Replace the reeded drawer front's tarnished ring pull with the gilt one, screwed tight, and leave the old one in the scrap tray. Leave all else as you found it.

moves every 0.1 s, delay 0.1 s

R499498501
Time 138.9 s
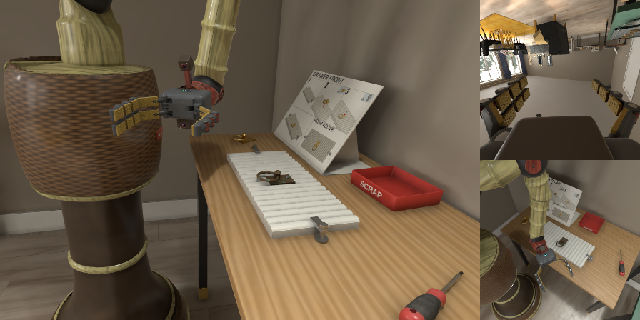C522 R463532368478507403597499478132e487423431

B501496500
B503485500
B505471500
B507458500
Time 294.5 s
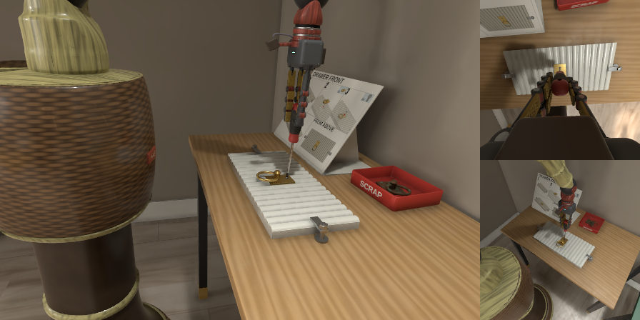C522 R535540436499600500515500401031e468391430

R498502497499531499500
R498502497499531499500
R497502497500530500500
R497502497500530500500
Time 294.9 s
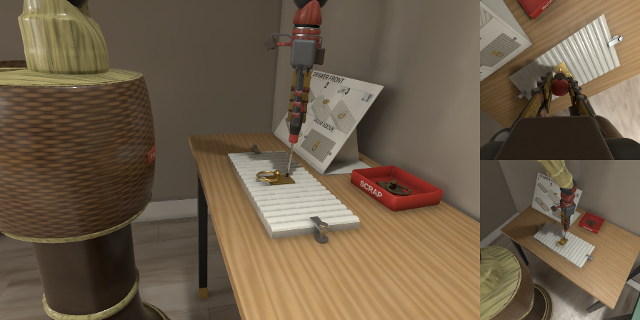C522 R535540435500600500469500405031e468391429

R497502497499531500500
R497502498499531500500
R496502498499530500500
R496502498499530500500
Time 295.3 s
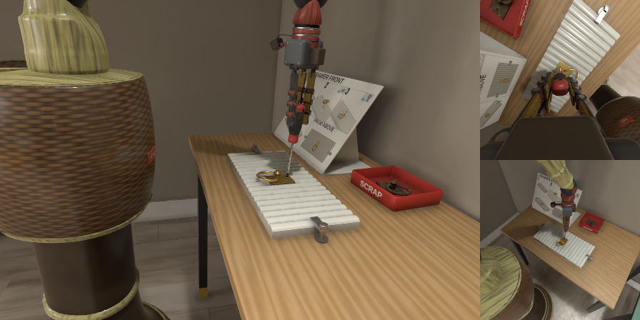C522 R535540435500600500430500429031e468391429

R496502498499531500500
R496502498499531500500
R496502499500530500500
R496502499500530500500
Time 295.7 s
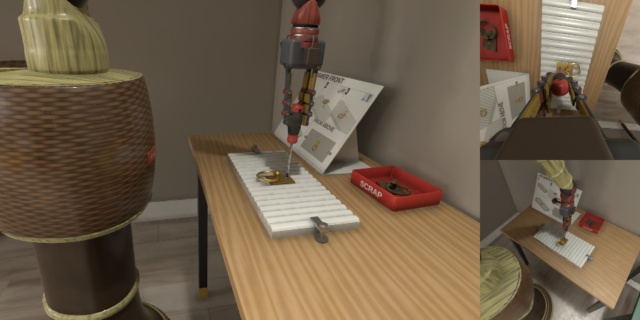C522 R534540434500600500406500467031e467391429

R496502499499531500500
R497502499499531500500
R497502500500531500500
R497502500500531500500
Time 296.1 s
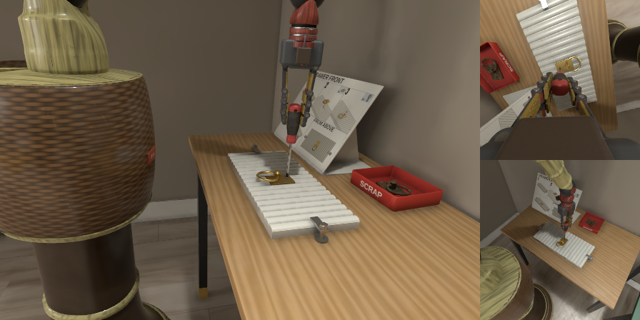C522 R533540434500600500401500511031e467390429

R496502500500532500500
R496502500500532500500
R497502500500530500500
R497502500500523500500
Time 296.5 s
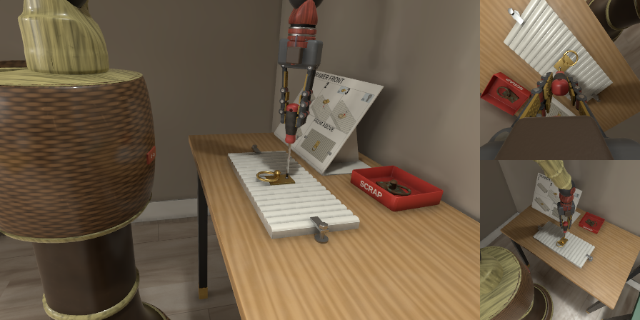C522 R533540435500600500415500553031e466390429

R498502500500516500500
R498502499500513500500
R498502499500513500500
R498502499500512500500
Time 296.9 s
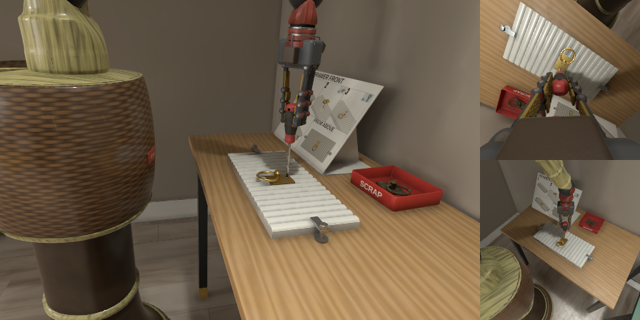C522 R533540435500600499429500570031e466390429

R498502499500511500500
R498502499500508500500
hold
hold
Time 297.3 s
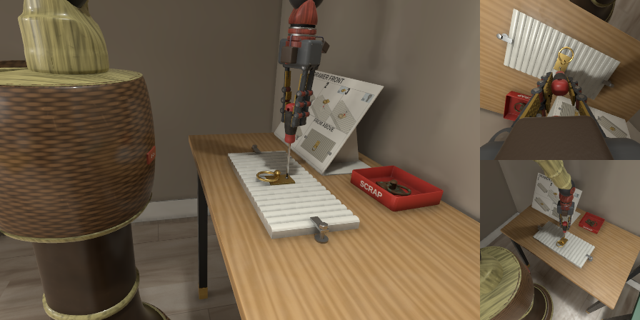C522 R533540435500600499437500577031e466390429

R498497499
R499491497500499500500
R504478490501488499500
R510466480501476498500
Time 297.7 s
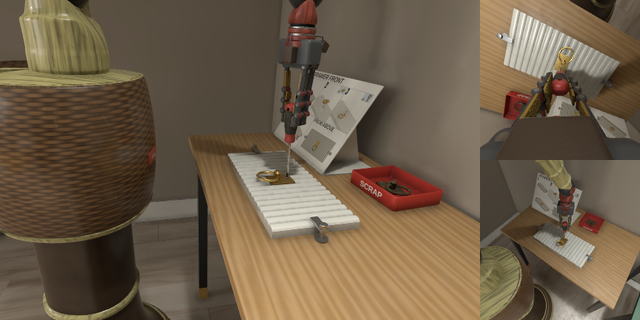C522 R534537434501600500431500573031e464388428

R516471469501465498500
R523480461501458497500
R526487457501456495500
R526491456501456494500
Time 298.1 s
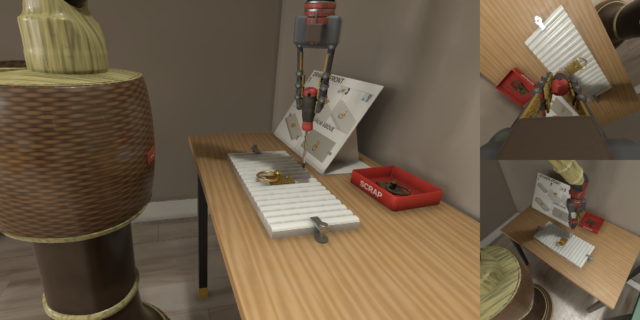C522 R541528421504600503405503530031e463386423

R524493456500457492500
R522495456500458491500
R521497456499458490500
R521499456498458490500
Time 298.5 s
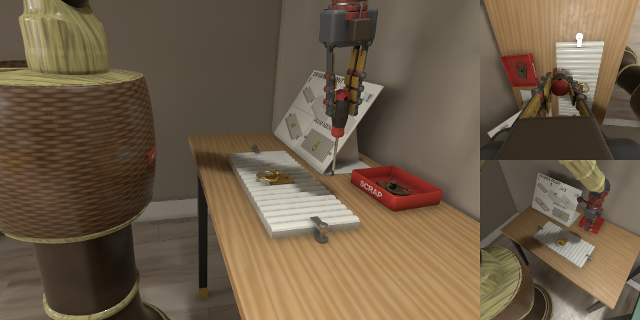C522 R552526401512599509406514467031e465388412

R521501457498459489500
R521502457497459487500
R519503456496459486500
R518504456495460485500
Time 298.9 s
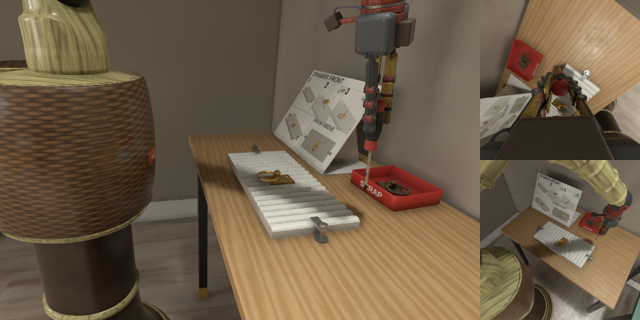C522 R561527382521597515447524419031e469394401

R518506457495460484500
R518509458494460482500
R518512457492461481500
R516514457491461480500
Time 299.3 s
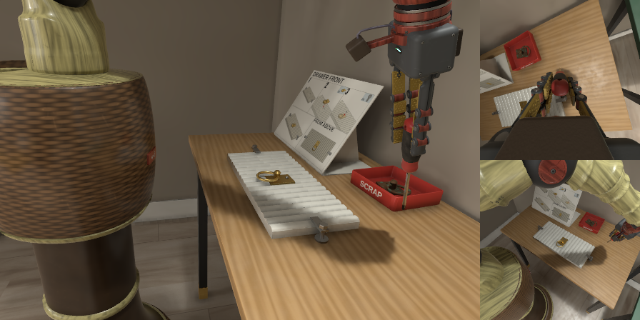C522 R570531363532592524508523403031e472404388

R517518458491465481500
R519523458492471482500
R518528466494480487500
R513531478
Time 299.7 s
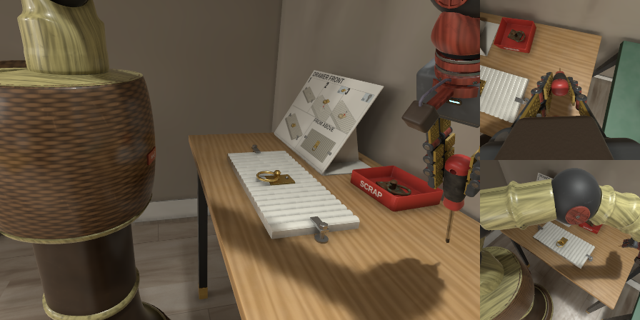C522 R578540344541586531556503417031e476420374

R506528490498498498500
R498521497
R490516496498501501500
R483516491497501504500
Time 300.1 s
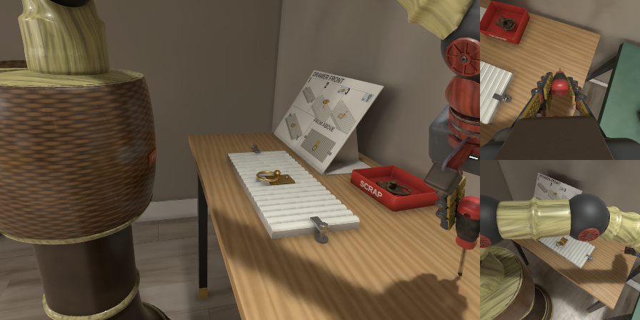C522 R580552338542585531560500420031e480433368

R480521487496500506500
R481525487495500506500
R482528489495500506500
R483528491495500506500
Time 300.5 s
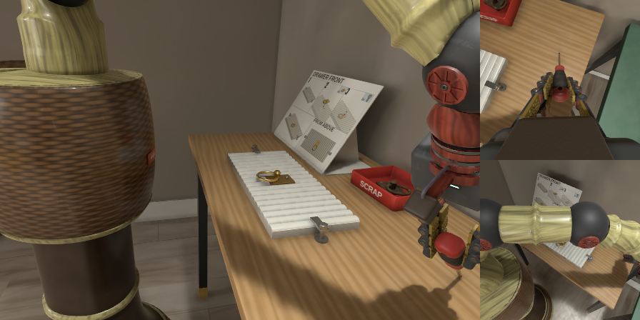C522 R572561332537589527560500420031e479436365

R485528493495500506500
R488529494496500506500
R490528496496500506500
R493525497496500505500
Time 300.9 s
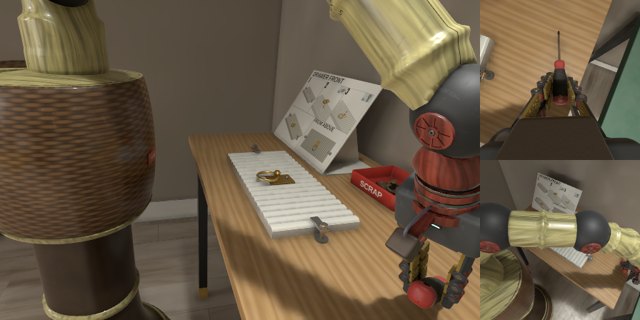C522 R567575329529593522560500420031e481443363

R496518498497500503500
R497512500498500502500
R498504501
R498500502
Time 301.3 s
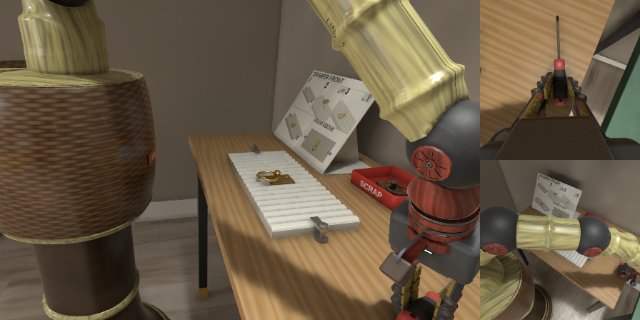C522 R566582328526595519560500420031e483449363

R498499502499500501500
hold
R498500501500499501525
hold
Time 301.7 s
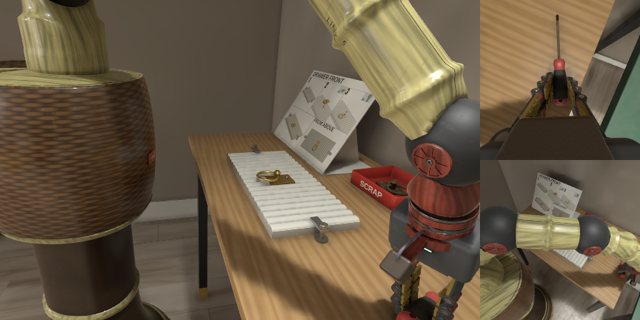C522 R566582328525595518560500420031e483449363

hold
R498499502
hold
hold
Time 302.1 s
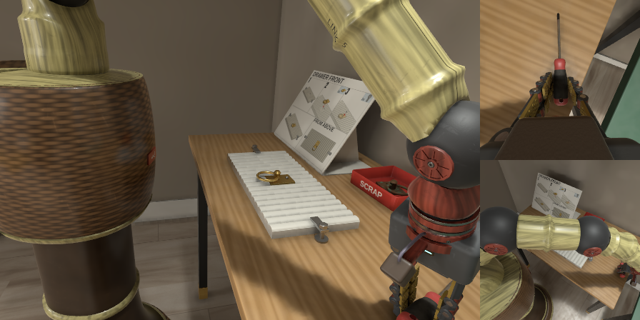C522 R565583328525595519560500420038e483449363

hold
hold
hold
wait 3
R500497502
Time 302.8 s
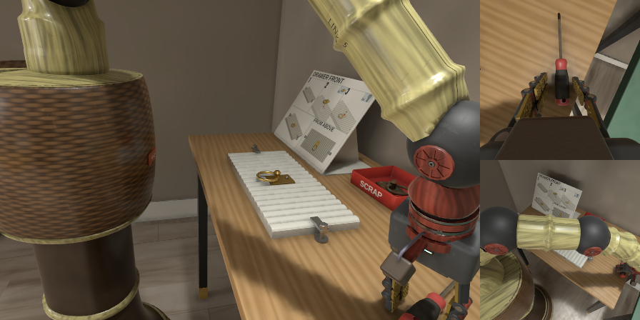C522 R565583328524595519560500420056e484449363

R500497503
hold
hold
hold
R498495500
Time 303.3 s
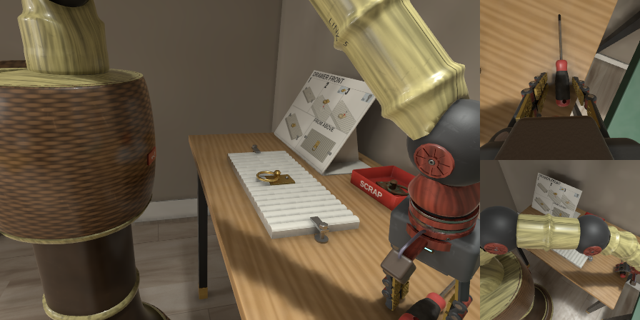C522 R566583328524595519560500420056e484449363

R496490499500500500540
R495483499500500499540
R492478499500500499540
R488471500502501498540
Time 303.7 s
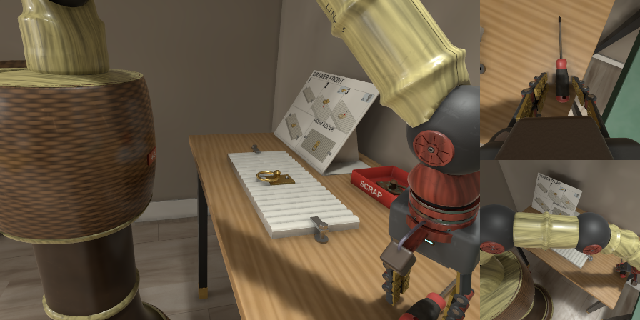C522 R564578328525595519560500420056e482446363

R485467503504500496540
R480465508505500493540
R476465513507500490540
R473464515509500488540
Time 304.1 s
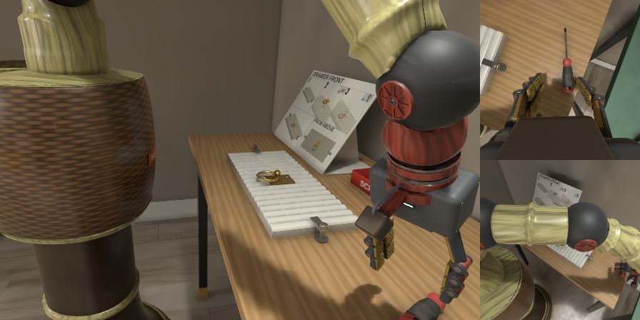C522 R557565330533591524560499420079e475434364

R473465517510499488536
R476470516510499490500
R481476513508500491500
R487483510506500494500
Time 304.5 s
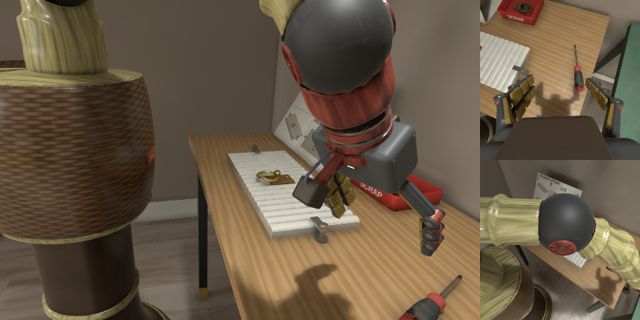C522 R547551336548581534560499420114e462422365

R492488506504499496500
R496494504
hold
hold
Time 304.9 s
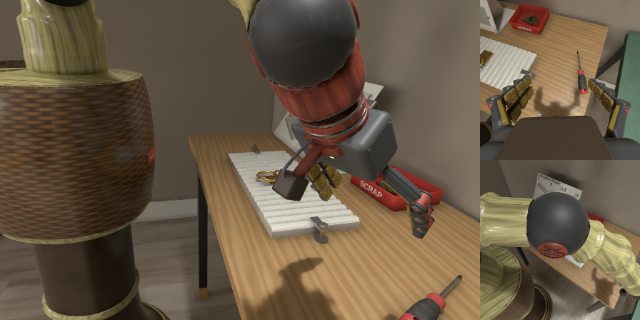C522 R544548338552577538560500420120e458420365

hold
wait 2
R498498501
hold
hold
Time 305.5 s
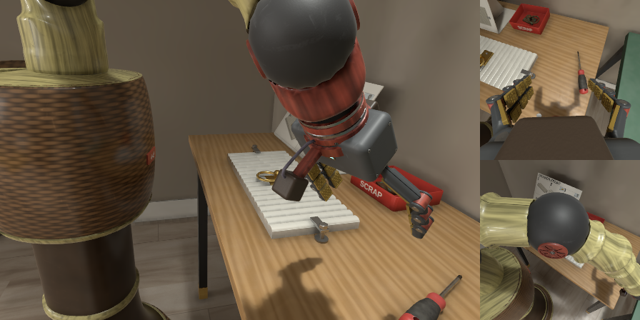C522 R544548338551577538560500420120e458420365

hold
hold
hold
hold
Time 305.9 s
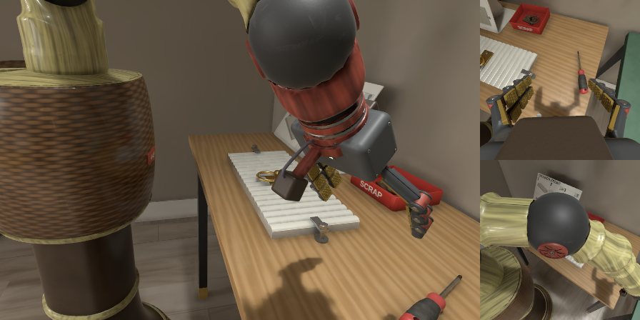C522 R544548338551577538560500420120e458420365

hold
hold
hold
hold
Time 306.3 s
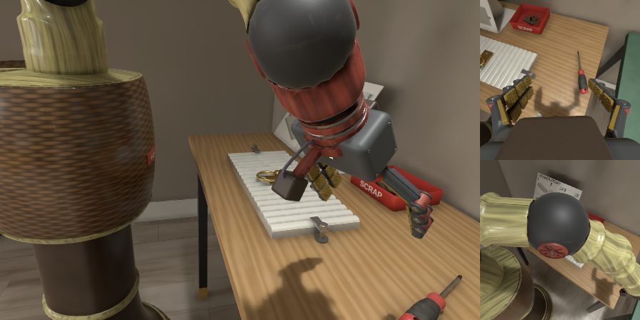C522 R544548338551577538560500420120e458420365

done
